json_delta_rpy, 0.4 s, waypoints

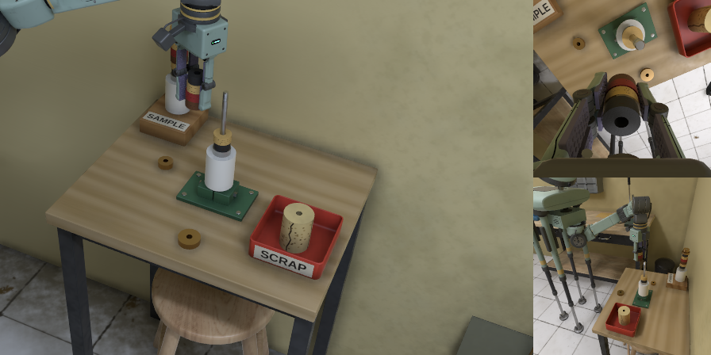R 724 -39 256, 0 0 -100, -19 -98 0, 35. Camera -56 -686 920, 66 41 -64, 59 -80 10

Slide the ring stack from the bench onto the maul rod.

{"arm": {"position": {"x": 39.1, "y": -21.6, "z": 40.4}, "rotation": {"roll": 0.1, "pitch": -0.4, "yaw": 0.0}, "grip": 0.00}}
